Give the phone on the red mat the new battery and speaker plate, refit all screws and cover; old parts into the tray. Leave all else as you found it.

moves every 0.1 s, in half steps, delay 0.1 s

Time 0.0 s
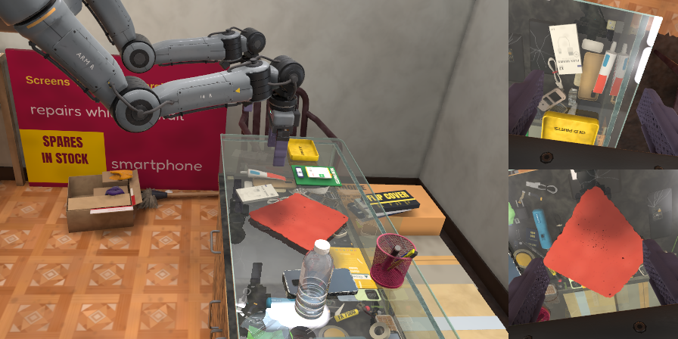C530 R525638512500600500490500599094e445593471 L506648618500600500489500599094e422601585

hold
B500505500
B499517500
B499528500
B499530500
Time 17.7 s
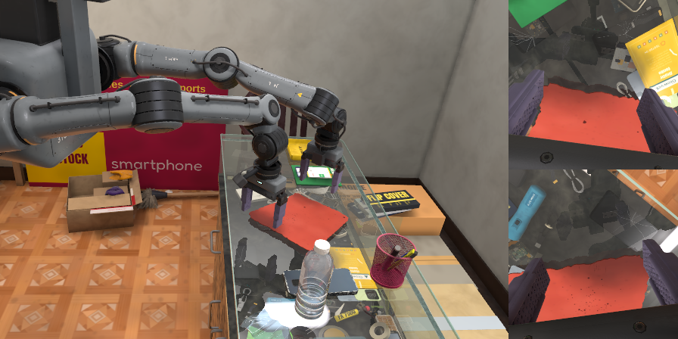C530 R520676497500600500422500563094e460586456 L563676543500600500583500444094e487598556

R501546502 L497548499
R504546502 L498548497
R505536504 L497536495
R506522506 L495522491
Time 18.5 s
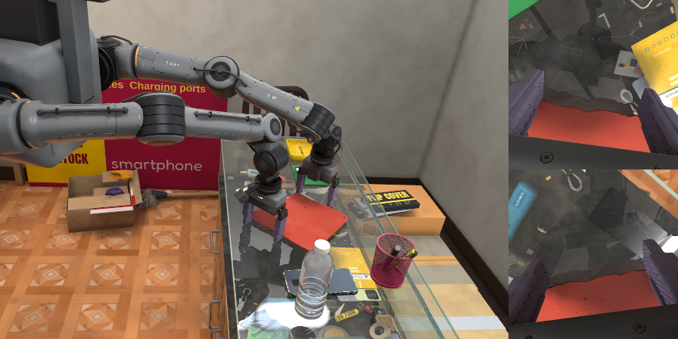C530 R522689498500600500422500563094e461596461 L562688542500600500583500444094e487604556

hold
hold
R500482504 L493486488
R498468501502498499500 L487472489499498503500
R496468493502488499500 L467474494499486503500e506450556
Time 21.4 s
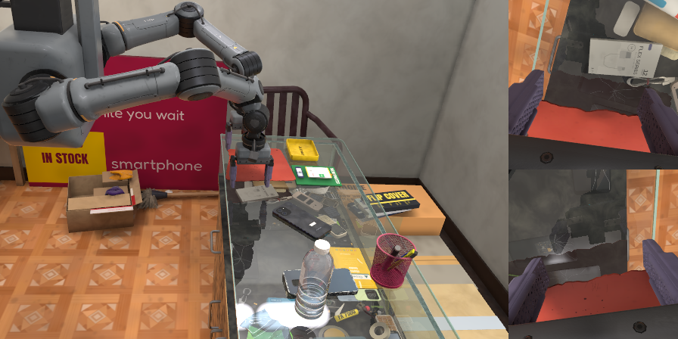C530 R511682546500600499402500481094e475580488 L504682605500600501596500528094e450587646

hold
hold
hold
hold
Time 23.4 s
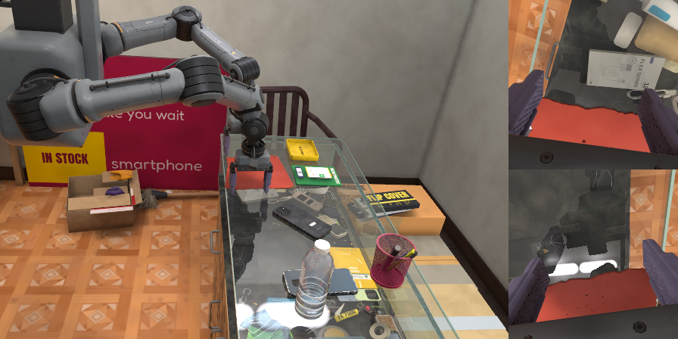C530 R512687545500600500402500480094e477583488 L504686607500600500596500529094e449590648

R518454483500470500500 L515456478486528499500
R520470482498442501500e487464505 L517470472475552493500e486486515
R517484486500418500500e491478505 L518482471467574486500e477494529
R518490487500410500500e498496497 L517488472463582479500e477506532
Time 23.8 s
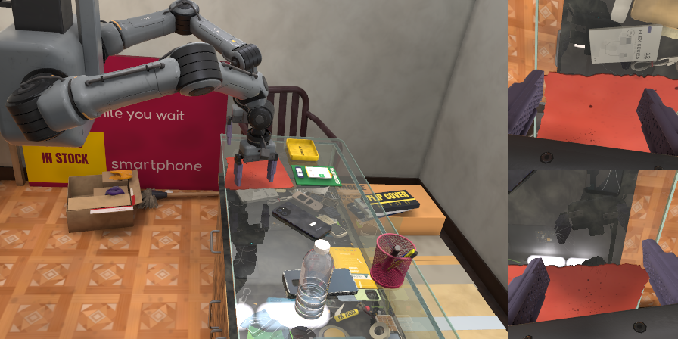C530 R515677542500600500410500456094e475576486 L507677602502599489600499506094e447586649

R522494483499408498500e502502495 L518490467462582473500
R524494482500408500500e502504492 L523490464462580466500
R524494482500406500500e502506492 L523490464464578461500
R526496481500406500500e503508494 L523490464465574455500
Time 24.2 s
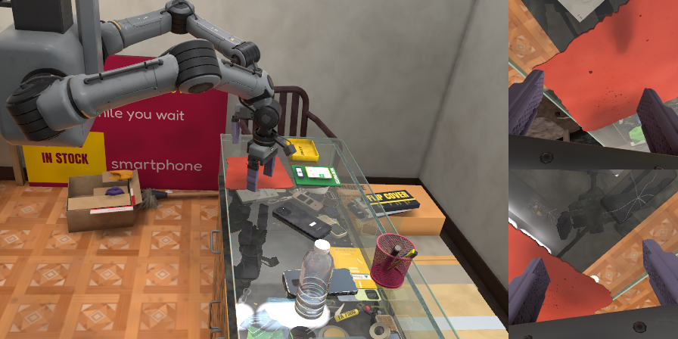C530 R520675539500600500461500408094e475575485 L511674595504592460582474449094e443588655

R525496479500406500500e503508494 L523490464464570449500
R525496479500408500500e503508494 L521488465466566444500
R525496479500408500500e505512493 L521488465467562438500
R526496481500406500500e503510494 L523486464467558434500
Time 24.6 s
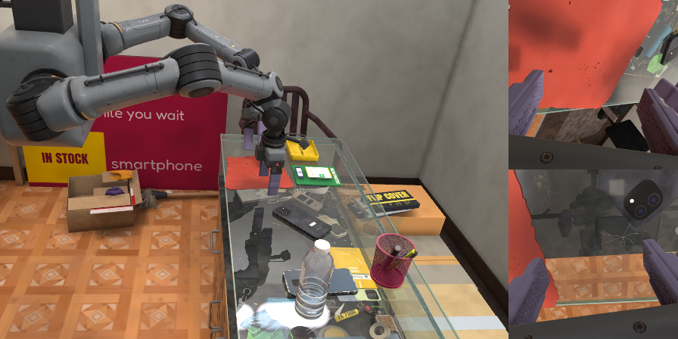C530 R525674534499600500531500405094e476577484 L516672587507575434529436429094e441593658

R526496481500408500500e502508499 L522486467468552431500
R524496482500408500500e502508499 L522486467468548426500
R526496481500406500500e502508499 L522486467467542422500
R527496478500406500500e502510499 L522486467468536419500
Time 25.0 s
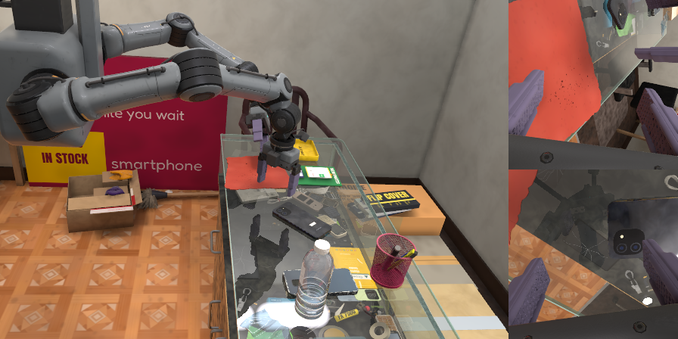C530 R530674530499600500580501441094e476579483 L520669580509555417471422445094e441601658

R525496479500408500500e503510501 L522486469469530417500
R524496482500408500500e501508502 L522486469468524415500
R526496481500406500500e499504507 L522486469468518415500
R526496481500406500500 L520488470471510420500
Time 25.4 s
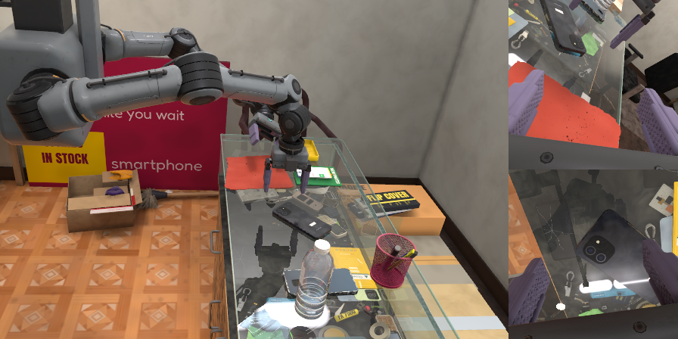C530 R537672525499600500599500517094e477581484 L526665573510523403412456480094e444614655

R526494481502408499500 L518488476475504431500
R524496482502416499500 L511494487485502460500
R521496484499428498500 L504498495495500487500
R512498493499456498500
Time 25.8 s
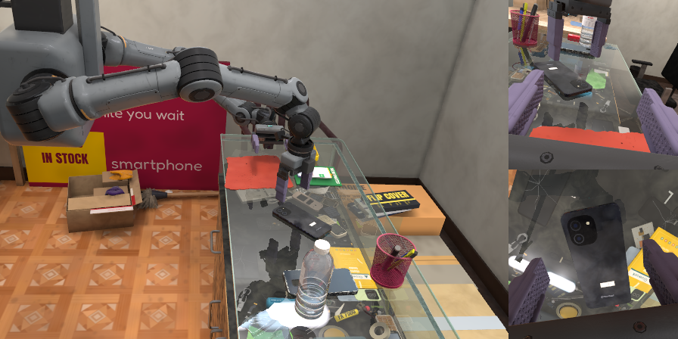C530 R542672521499600501565500576094e476579486 L529663568510500401401500490094e446627648

hold
hold
L499500498
hold
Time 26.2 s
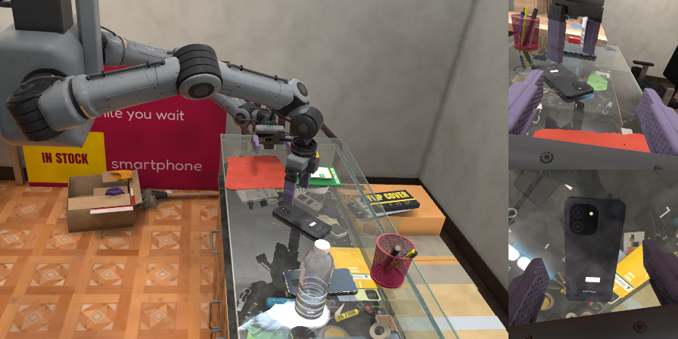C530 R544672520500600500548500587094e476578487 L529663568511500401401501489094e446627648

hold
R500500496
R500500491 B500503500
R501498486 B500507500
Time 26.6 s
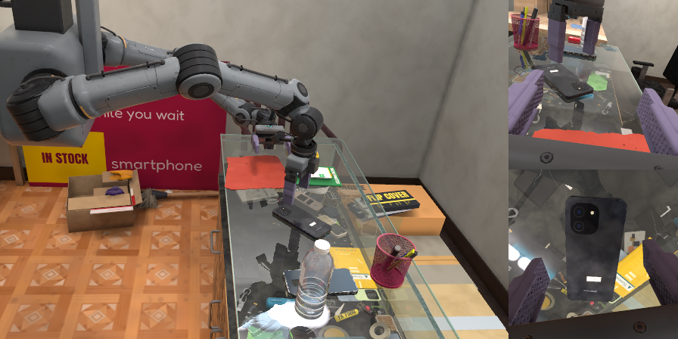C530 R544671519500600500549500587094e476578487 L529663568511500401401501489094e446627648

R502500483 B500511501
R502500478 B500512501
R502500476 B501512501
R502500476 B501511500
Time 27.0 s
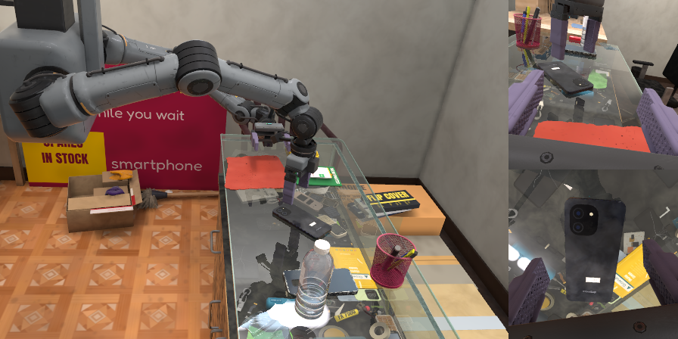C530 R544671520500600500549500587094e475577488 L529663572511500401401501489094e445627652

R500500484 B500508500
R500500491 B500504500
R499500494
hold
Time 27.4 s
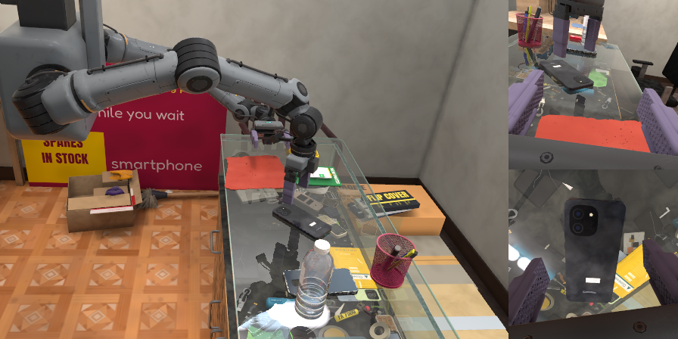C530 R543672520500600500549500587094e475576490 L529663576511500401401501489094e445627656

hold
hold
hold
R499500498
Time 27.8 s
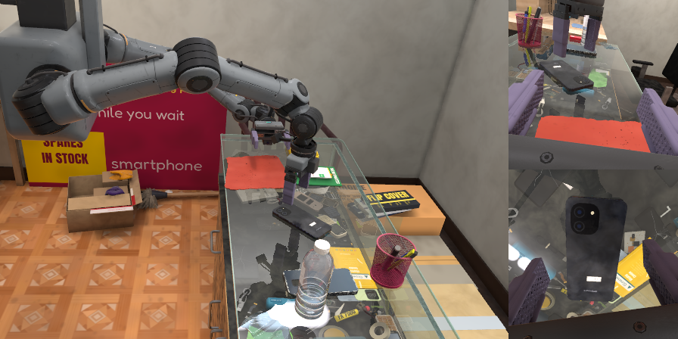C530 R544671519500600500549500587094e475576489 L529663576511500401401501489094e445627656

R501500497 B500501500
R500500496 B500503500
R500500496 B500503500
R500500496 B500503500
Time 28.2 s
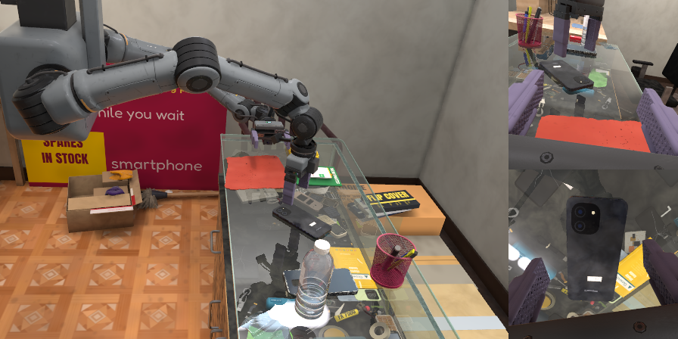C530 R543671519500600500549500587094e475576489 L529663576511500401401501489094e445627656

R501500493 B500503500
R500500496
hold
hold
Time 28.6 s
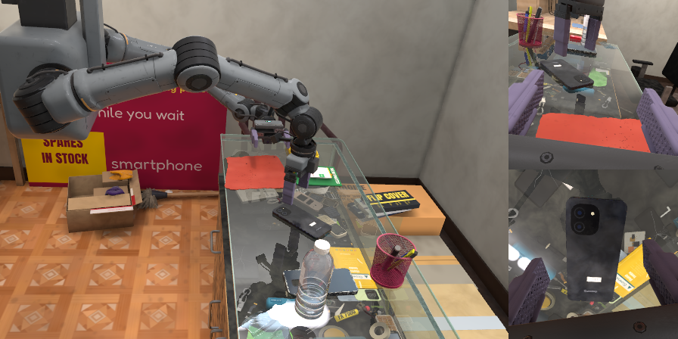C530 R543671520500600500549500587094e475575490 L529663577511500401401501489094e445627657

hold
R499500498 B500499502
R499500494500502500500 B500498505
R498500488500504500500 B499496509
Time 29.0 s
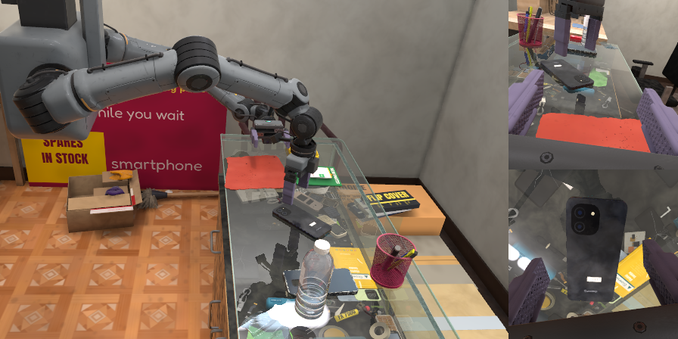C530 R543671520500600500549500587094e475575490 L528663578511500401401501489094e445627657

R495500482500506500500 B499493512
R493500479500506500500 B499491516
R493500476500506500500 B499490518
R493498476500508500500 B499490520
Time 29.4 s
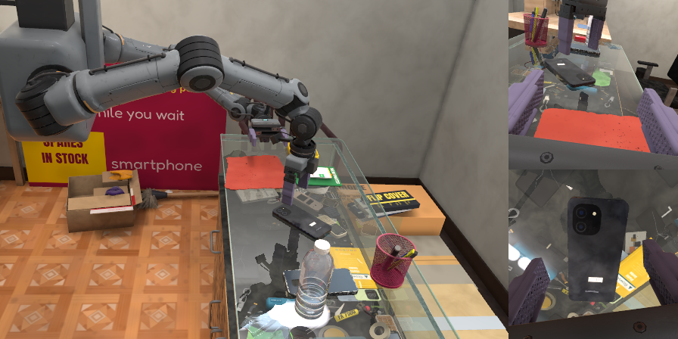C530 R543671519500600500549500587094e477574487 L527663580515500401401501485094e441627657

R493500476500510500500 B499489521
R493500476500508500500 B499489520
R492500474500508500500 B499490519
R494500478500508500500 B499491518
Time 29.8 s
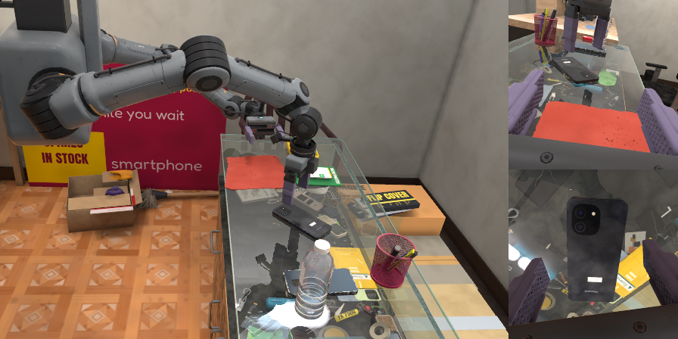C530 R543671519500600500549500587094e480573483 L524663585522500402402501478094e434627656

R495500482500506500500 B499492516
R496500484500504500500 B499493513
R498500488500504500500 B500495509
R499500494 B500497505
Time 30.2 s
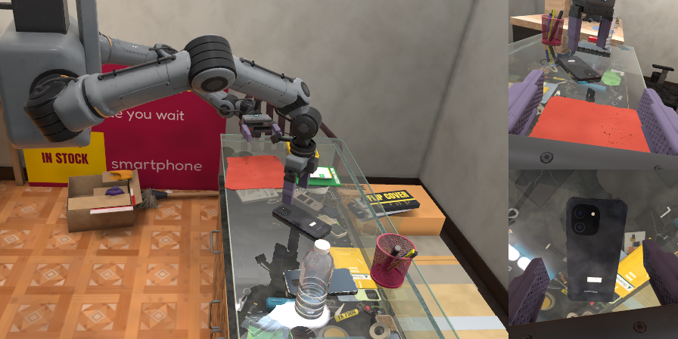C530 R543671519500600500549500587094e483571480 L522663588526500403403501474094e428627655

hold
hold
hold
hold
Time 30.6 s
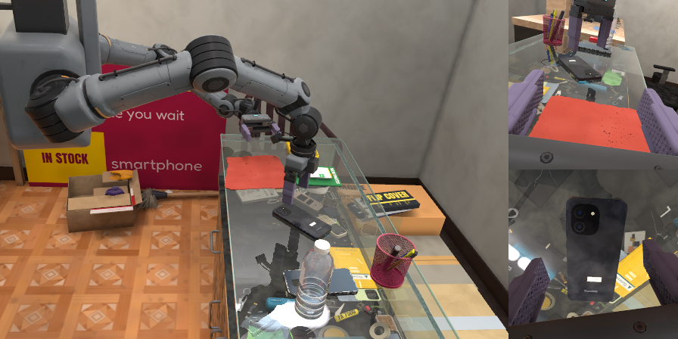C530 R543671519500600500549500587094e484571479 L522663589527500404404501473094e427627654

R511516491500510500500
R523534480500522500500
R529548474500530500500
R530552476500532500500
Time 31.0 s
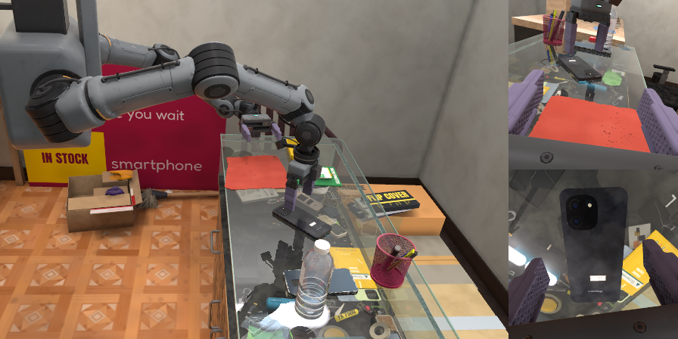C530 R546675517500600500556500583094e485575480 L522663589526500404404501474094e427627654

R522546483500522500500
R511536491
R503532498500502500500
R500528500
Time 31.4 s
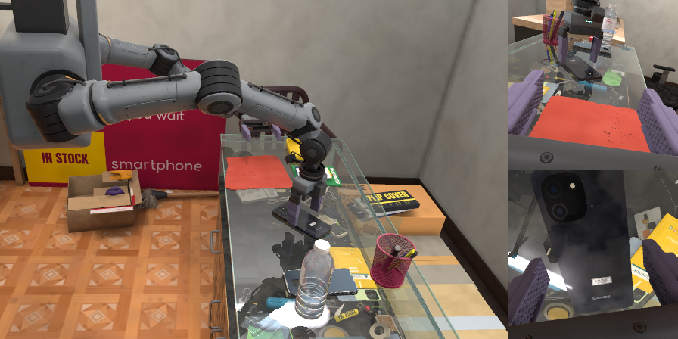C530 R551686513500600500569500573094e488584481 L522663589527500404404501473094e427627654

R500520500
R500510500
R500506500
R500506500
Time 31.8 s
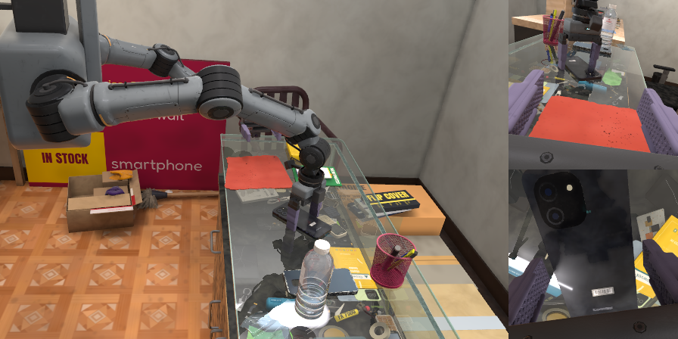C530 R551690513500600500569500573094e488587481 L522663589526500404404501474094e427627654

hold
hold
R499506498500500500495
hold
hold
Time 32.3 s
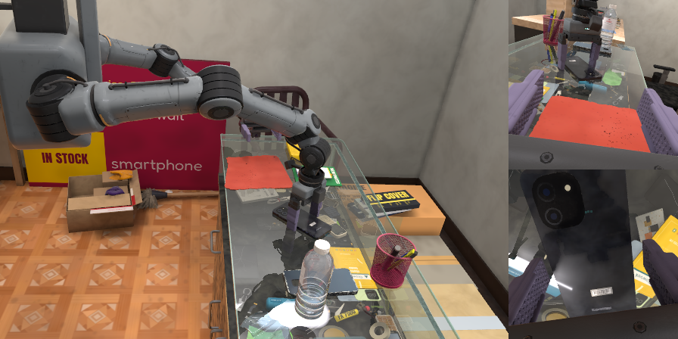C530 R551690514500600500569500573094e488587481 L522663589527500404404501473094e427627654

hold
R499506498500500500495
R497506499500500500495
R498506501500500500495
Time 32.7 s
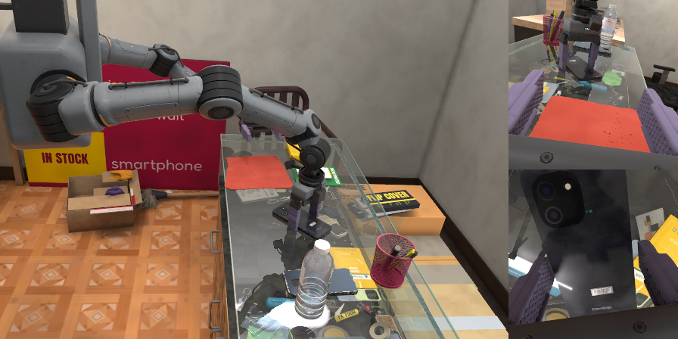C530 R551690513500600500569500572084e488587481 L522663589526500404404501474094e427627654

R498506501500500500495
R498506501500500500495
R497506499500500500495
R497506499500500500495
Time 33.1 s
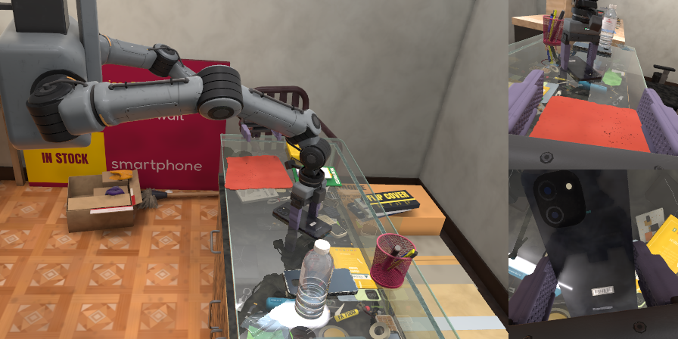C530 R551690513500600500569500572076e488587481 L522663589526500404404501474094e427627654

hold
R497506499500500500495
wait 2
R497486499
R498464501500500500504
R499446507500502500500
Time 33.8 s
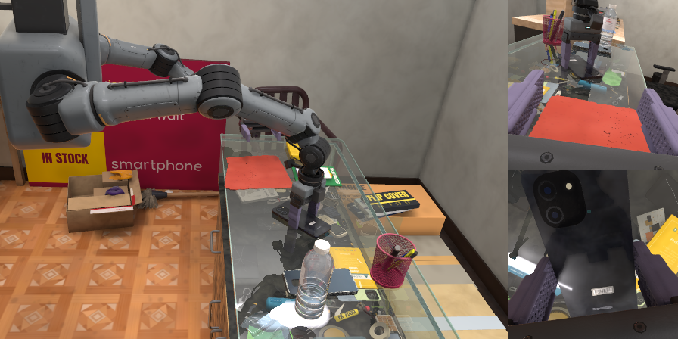C530 R550689513500600500569500572075e488586481 L522663589526500404404501474094e427627654

R496442514500510500500
R491454521500540500500e499494494
R490470526500572500500e505520493
R485480531500586500500e506524503
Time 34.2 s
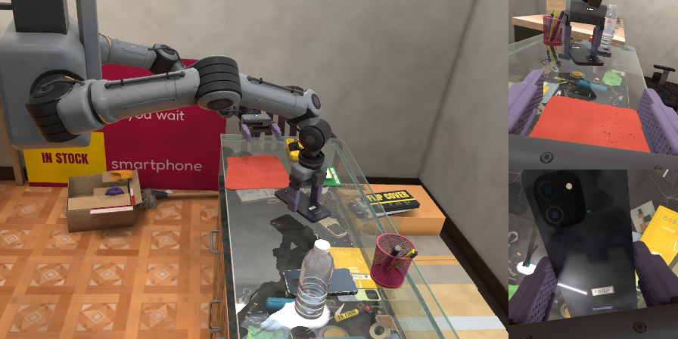C530 R549677517500600500583500555075e487581480 L522663589527500404404501473094e427627654

R484482537500588500500
R483486539500588500500
R483486539500588500500
R483484539501586502500e498502517
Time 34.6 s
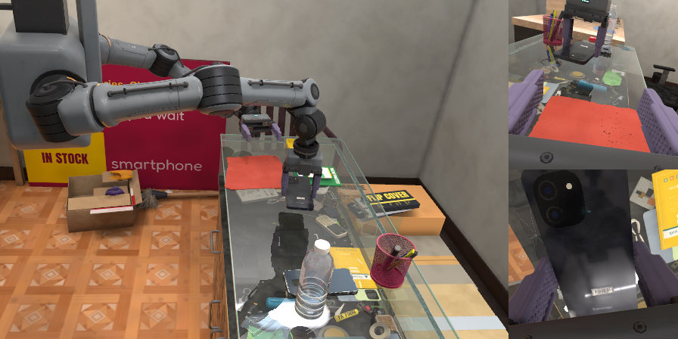C530 R546674524500600500600500499075e488585481 L522663589526500404404501474094e427627654

R485484538500586500500e496492521
R483484539500586500500e496490521
R483484539500588500500e494488522
R485486538500588500500e493490520
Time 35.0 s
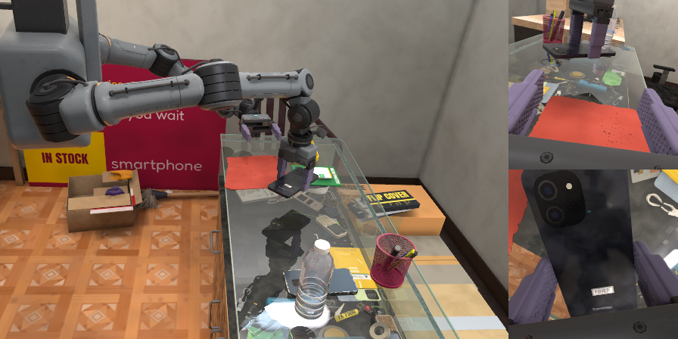C530 R542670534500600500572500430075e487585486 L522663589526500404404501474094e427627654

R483486539500588500500e492488523
R483484539500588500500e491486526
R483484539500586500500e491490526
R485484538500588500500e490490524
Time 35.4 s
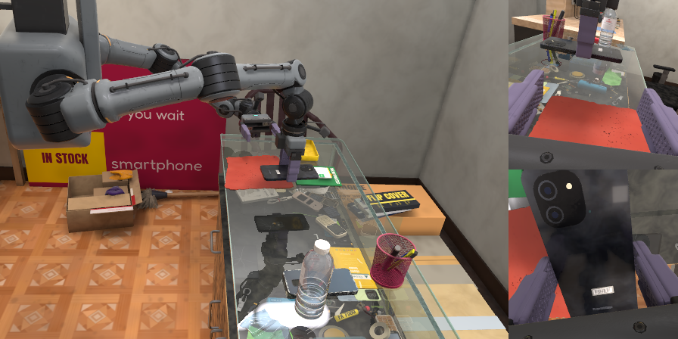C530 R538667542500600500512500401075e486582491 L522663589526500404404501474094e427627654

R484484537500588500500e491490528
R483484539500588500500e489490529
R483486539500588500500e489492529
R483484539500588500500e487492530
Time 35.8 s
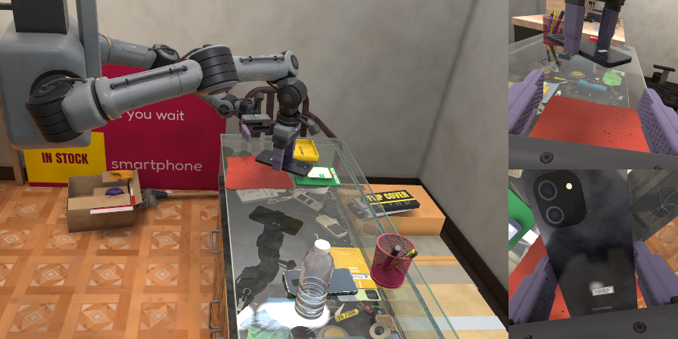C530 R535664550500600500454500411075e484580498 L522663589526500404404501474094e427627654

R485484538500586500500e487492530
R485486534500580500500e486488528
R486488528500568500500e489492525
R494494517500538500500e493498516
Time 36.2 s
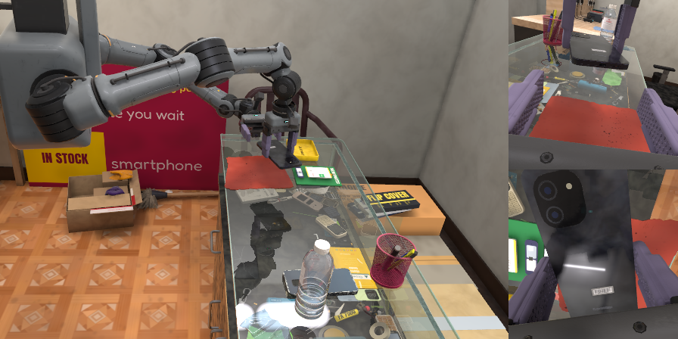C530 R531661559500600500407500463075e481578504 L522663589526500404404501474094e427627654

R498498505500512500500
hold
hold
B500501499
B501509495
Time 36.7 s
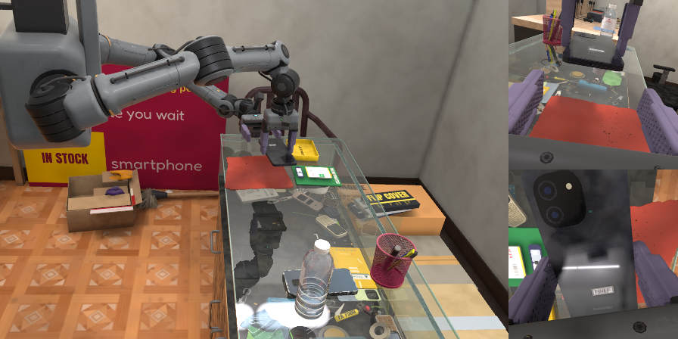C530 R531660560500600500404500473075e480578506 L522663589526500404404501474094e427627654

B502523486
B504537476
B506548470
B507554467
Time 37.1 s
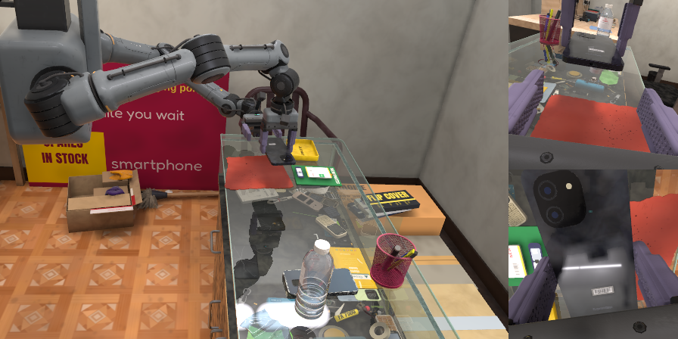C530 R530661563500600500403500477075e477578511 L523663591522500403403501478094e431627661

B507553467
B506546470
B504535477
B502521487
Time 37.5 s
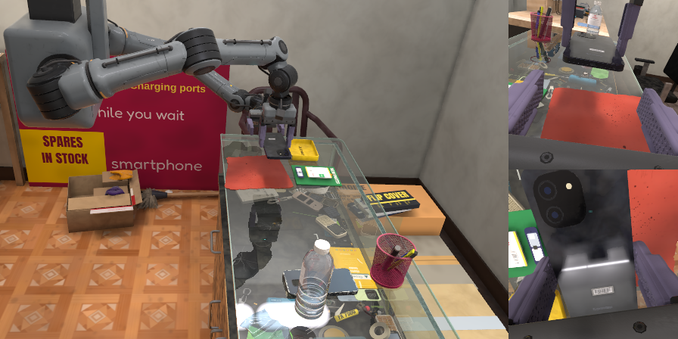C530 R529661571500600500401500486075e472578524 L525663600514500401401501486094e440627678

hold
hold
hold
hold
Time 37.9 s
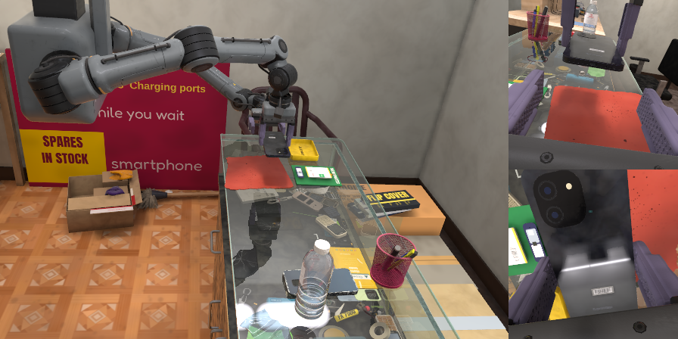C530 R529661573500600500401500489075e471578528 L526663602510500401401501490094e443627682

hold
hold
hold
L502500483
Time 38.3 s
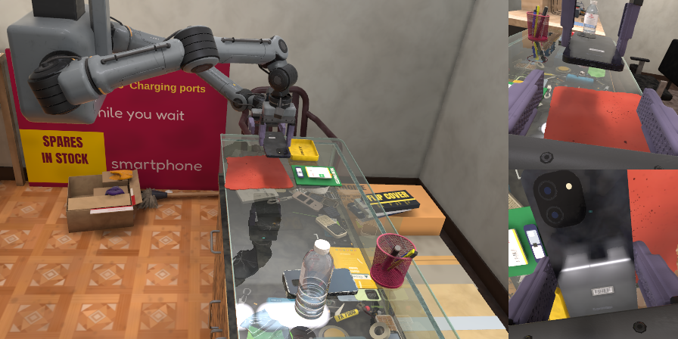C530 R529660573500600500401500489075e471578527 L526663602511500401401501489094e443627682

L505500465
L506500446
L507502432
L507502427
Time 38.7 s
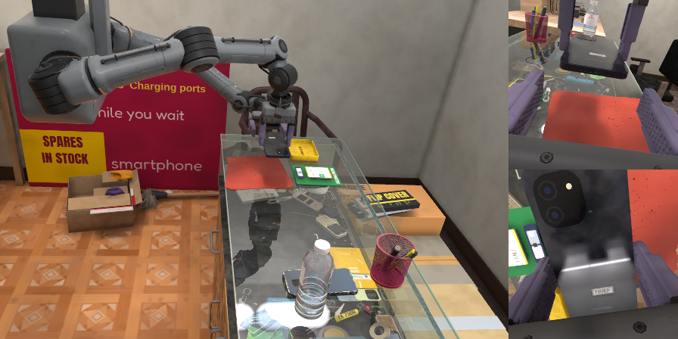C530 R529661573500600500401500489075e471578527 L527663597511500401401501489094e445627679

L509500431499498503500
L508500445
L503500461
L503500480
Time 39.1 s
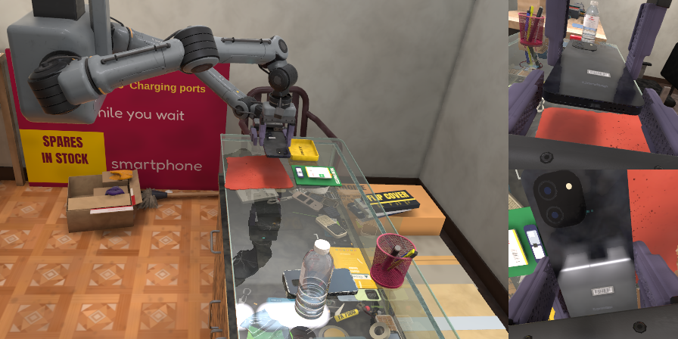C530 R529660573500600500401500489075e471578527 L528663580511500401401500489094e449628672

L501500493
hold
L499500503500500500460
L501500502500500500460
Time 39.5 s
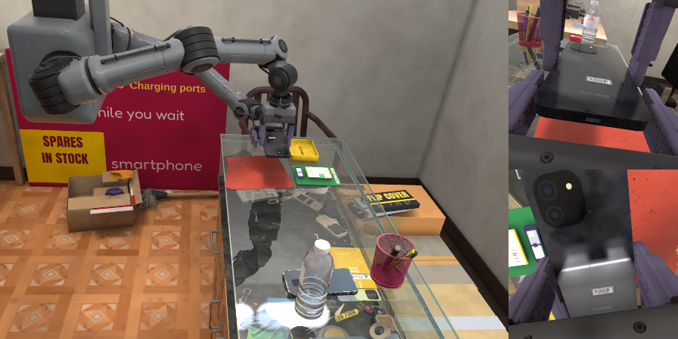C530 R529660573500600500401500489075e471578527 L528663577511500401401500489094e450628671

L500500500500500500460
hold
hold
L500498500500500500460
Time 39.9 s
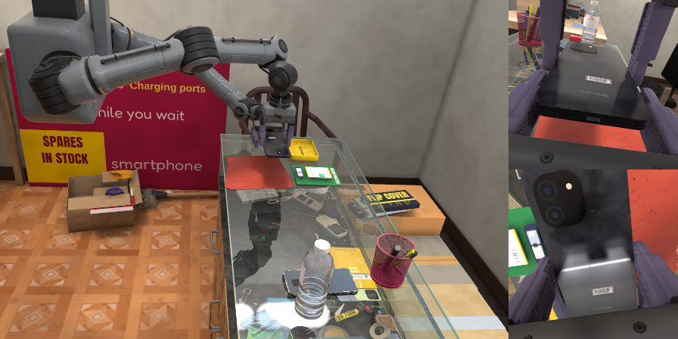C530 R529661573500600500401500489075e471578527 L528663577511500401401499489083e450628671

L499498498500500500490
L499500498500500500490
L497500499500502500490
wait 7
R503500501499500498511
hold
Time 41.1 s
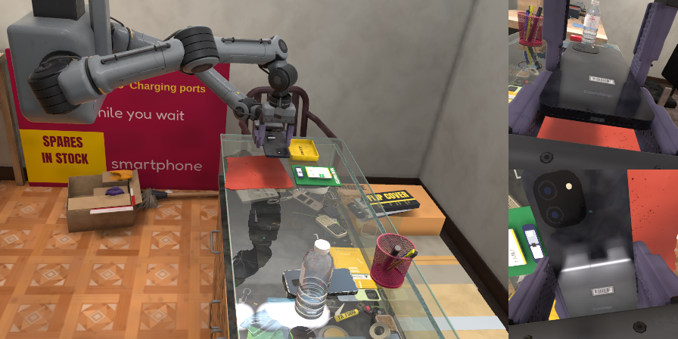C530 R529660573499600500401499489075e471578527 L529663577511500401401499489079e450628671

hold
hold
R502500499 L502496499499500498500
hold
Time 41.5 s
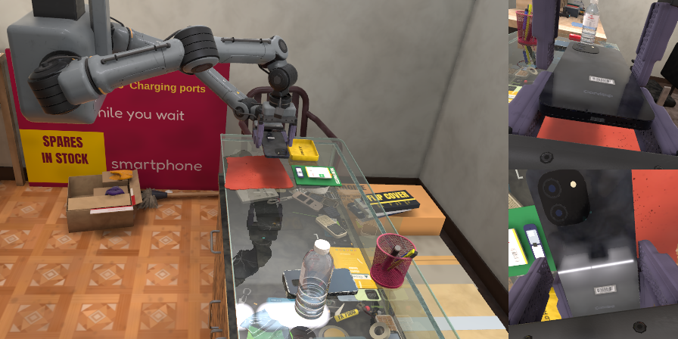C530 R529660573500600500401500489086e471578528 L528663577511500401401499489079e450628671

R498496505
R496486514501500502500
R494484531
R494490547
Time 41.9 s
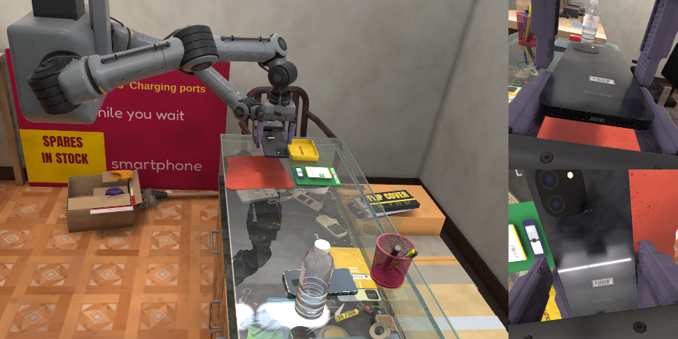C530 R529659575499600500401499489086e470578529 L528663577511500401401500489079e450628671

R493498552
R494500542e485502543
R498502524e489496525 L500500500
R500504509
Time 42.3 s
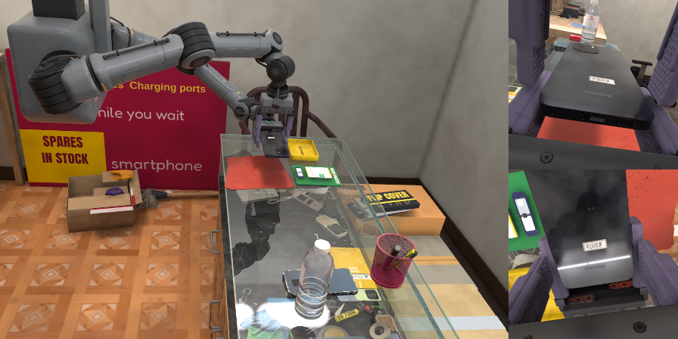C530 R528658585499600500401499489086e467579540 L528663577511500401401500489079e450628671

R501504502
R500502500
hold
hold
